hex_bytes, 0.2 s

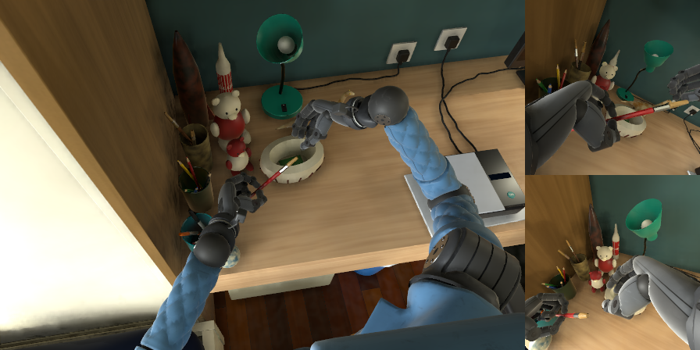R 81 695 531, -52 82 -24, -27 11 96, 23, tips 17 27 124, 25 66 125, 6 67 125, -14 67 121. L -19 794 456, 74 45 49, 56 -3 -82, 0, tips 17 -33 108, 24 -52 109, 6 -44 67, -13 -42 60. Camera 1765, -1 85 53, 100 1 0

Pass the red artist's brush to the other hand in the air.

8C282C7947DB8EA7E2C3780080080080080080080080080080080080096B6E67C7843945752FFF800800800800800800800800800800800800
